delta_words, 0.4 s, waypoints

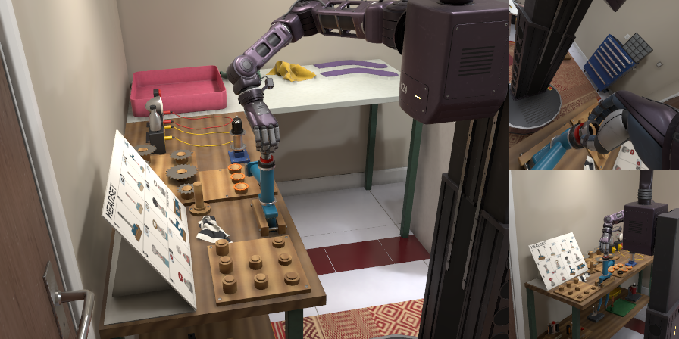R 14 536 1159, 0 100 0, 51 0 -86, 24, tips 13 20 104, 18 56 105, 3 58 105, -10 51 103, -24 52 92. Base. Camera 1557, -2 46 89, 100 4 0

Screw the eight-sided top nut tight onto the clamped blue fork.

R right 1 down 4 tipaway 0 close 15t500517495i500492498m500491497r500501500l500500500
